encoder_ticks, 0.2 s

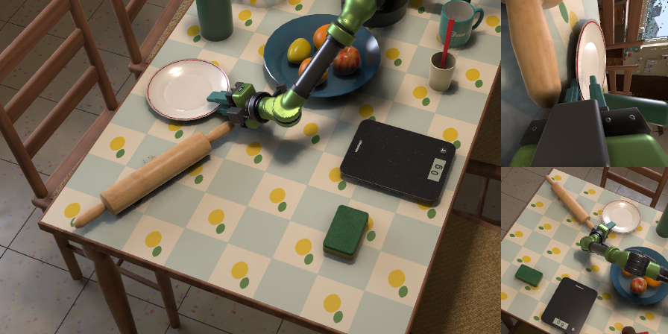R joints -16 68 -33 77 -58 72 16, 469 -226 774, -19 -88 -43, -9 -42 90, 21. Camera 1575 419 2180, -54 -28 -79, -40 91 -5
1862,2820,1675,2924,1385,2862,2234,21

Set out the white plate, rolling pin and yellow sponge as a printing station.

1862,2819,1675,2924,1385,2863,2233,0
